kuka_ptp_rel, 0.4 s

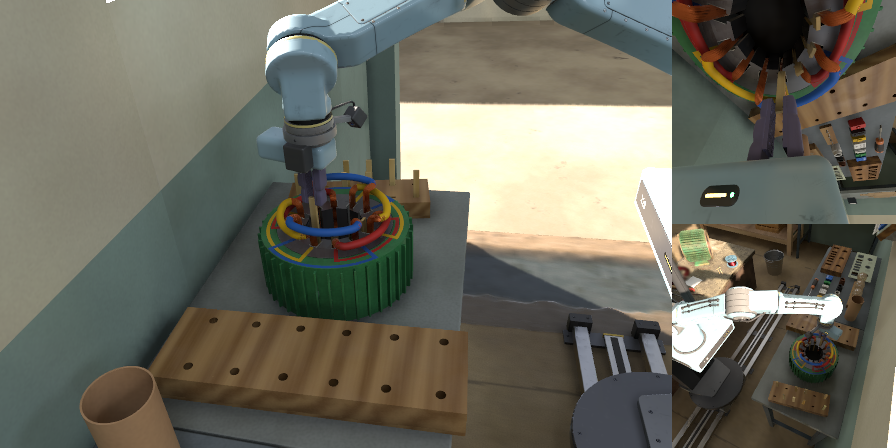R joints -6 58 36 57 -58 87 -63, 685 233 179, 1 -2 -100, -96 26 -1, 10. Torso joints 535. Base. Camera 471 864 561, 24 -80 -55, -97 -24 -8

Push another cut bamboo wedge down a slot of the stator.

PTP_REL {A1 0.20, A2 0.89, A3 -0.11, A4 0.97, A5 0.21, A6 -2.06, A7 1.23}
GRIP(0.0)
